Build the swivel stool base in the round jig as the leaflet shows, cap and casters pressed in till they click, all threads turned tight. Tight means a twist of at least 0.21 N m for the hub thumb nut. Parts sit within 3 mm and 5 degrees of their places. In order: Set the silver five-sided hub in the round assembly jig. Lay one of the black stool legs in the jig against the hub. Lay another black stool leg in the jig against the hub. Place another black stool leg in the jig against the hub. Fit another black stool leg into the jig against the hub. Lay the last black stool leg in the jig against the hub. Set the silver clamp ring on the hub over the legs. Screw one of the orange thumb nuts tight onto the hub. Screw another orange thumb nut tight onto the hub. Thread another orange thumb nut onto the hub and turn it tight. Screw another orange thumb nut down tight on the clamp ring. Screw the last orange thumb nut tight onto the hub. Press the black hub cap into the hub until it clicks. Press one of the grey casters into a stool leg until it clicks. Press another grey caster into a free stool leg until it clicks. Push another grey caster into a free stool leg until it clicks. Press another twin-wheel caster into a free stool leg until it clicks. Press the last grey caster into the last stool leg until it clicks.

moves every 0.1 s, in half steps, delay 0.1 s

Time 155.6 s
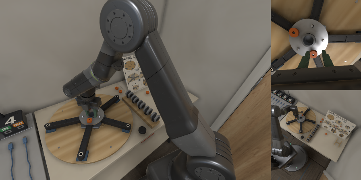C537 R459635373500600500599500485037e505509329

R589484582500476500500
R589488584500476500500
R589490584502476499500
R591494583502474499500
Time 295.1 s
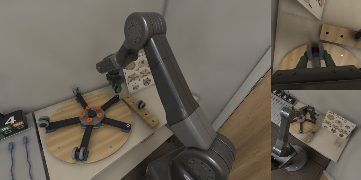C537 R482634425509599514583500444044e512519354

R502510499
R502522499
R502528499
R502526499
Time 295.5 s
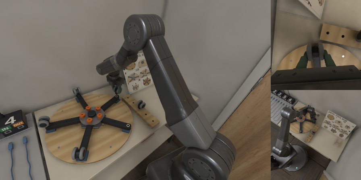C537 R482638425509599514583500444044e511521355

R504526499
R504526499
R503524501
R503524501
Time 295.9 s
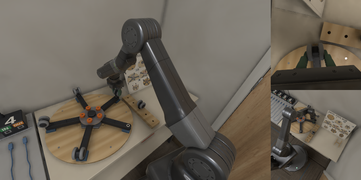C537 R482643425509599513583500444044e509523357

R504536501
R504542501
R504544501
R504542501
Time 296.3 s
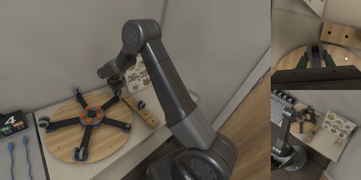C537 R482643425509599514583501444044e509524358

R504532501
R504520499
R504506499
R503496497
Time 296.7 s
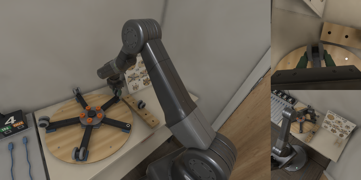C537 R482643425509599514583500444043e509524357

R503494497
hold
hold
R503494497499500498511
hold
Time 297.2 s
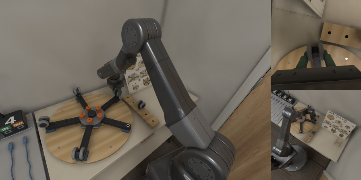C537 R482643425509599514583500444043e510523357

hold
hold
hold
hold
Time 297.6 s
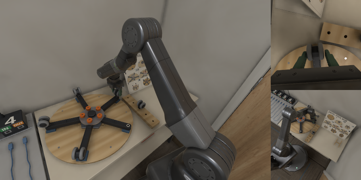C537 R482642425510599514583500444054e510523357

R502492499
R502476499
R502458499
R502444499
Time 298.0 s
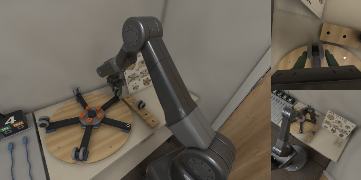C537 R482638425510599514583500444054e511521355

R509446495500502500500
R522456489501506502500
R545470477499510503500
R571478466496514501500
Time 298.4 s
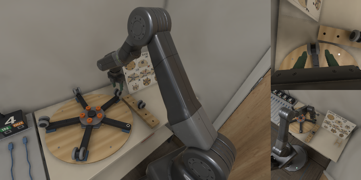C537 R486628423509599513581500441054e516513351

R590484455496518501500
R603492449499520503500
R607502448499520503500
R605512448496520501500
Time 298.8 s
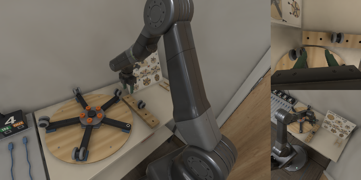C537 R511627411509599510570501429054e528504346

R592522453496520501500
R572530463498516501500
R545534477498510501500
R522534489498506501500
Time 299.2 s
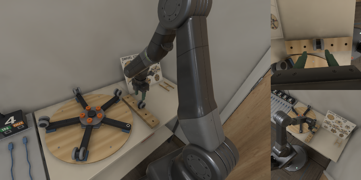C537 R523633405509599507563500422054e534502346

R507524496
R501510497
hold
hold
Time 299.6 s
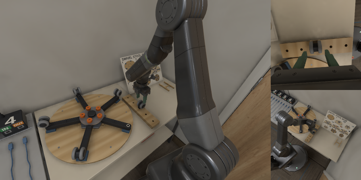C537 R524636404509599507562500421054e533503348

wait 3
R499500498
hold
hold
R500498500
hold
R501500497
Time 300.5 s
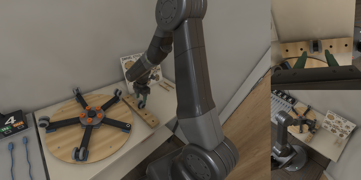C537 R524636404509599507562500421054e533503348

R501514497
R502528499502498499500
R502542499
R501550497
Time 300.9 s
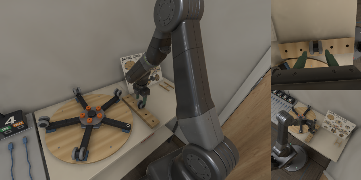C537 R524642404509599507562500422054e530506352

R501544497
R501532497500500500470
R501516497
hold
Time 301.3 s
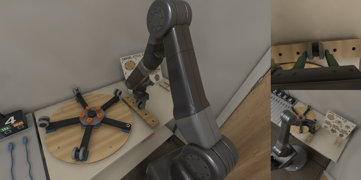C537 R524650404509599507562500422054e528511356

hold
hold
hold
R502496499
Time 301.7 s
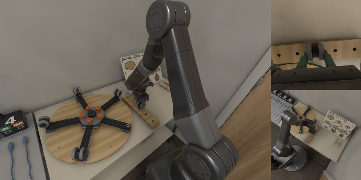C537 R524650404509599507562500422044e528511356

R502482499
R499464498500502500500
R497446491500510500500
R493438479500522500500
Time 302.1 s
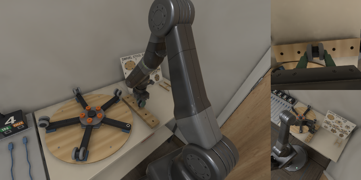C537 R524643404509599507560500420044e530507352

R482440451501538497500
R468450422501552497500
R456462399501560497500
R452474387501564496500
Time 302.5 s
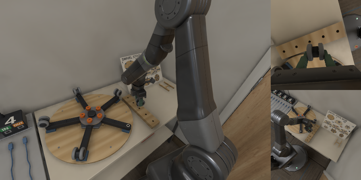C537 R516631385514599503522500402044e530498337

R451486386499564496500
R453496391499560498500
R462504411499550498500
R472510434497538499500
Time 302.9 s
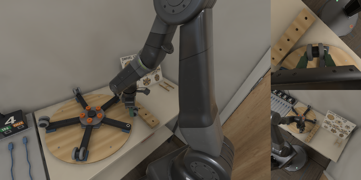C537 R507630366516599498484501401044e526495325

R485516461497524499500
R495520485
R501514496500504500500
hold
